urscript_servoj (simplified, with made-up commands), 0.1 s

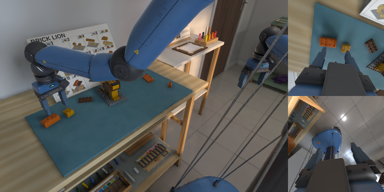R joints 12 -30 132 0 -102 0, 246 -251 92, 0 0 -100, -21 -98 0, 94. L joints 46 28 65 0 -94 -19, 440 592 75, 0 -1 -100, 47 -88 0, 62. Torso joints 806. Camera -216 516 539, 74 -34 -58, -41 -91 2
right: servoj([0.2078, -0.5223, 2.2972, -0.0037, -1.7744, -0.0014])
right: rq_move(0)
left: servoj([0.8086, 0.4888, 1.1408, 0.0028, -1.6348, -0.3237])
left: rq_move(87)
set_torso([0.806])

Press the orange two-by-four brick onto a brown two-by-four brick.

right: servoj([0.2095, -0.5217, 2.2965, -0.0040, -1.7744, -0.0031])
left: servoj([0.8461, 0.5637, 0.9740, 0.0027, -1.5430, -0.3266])
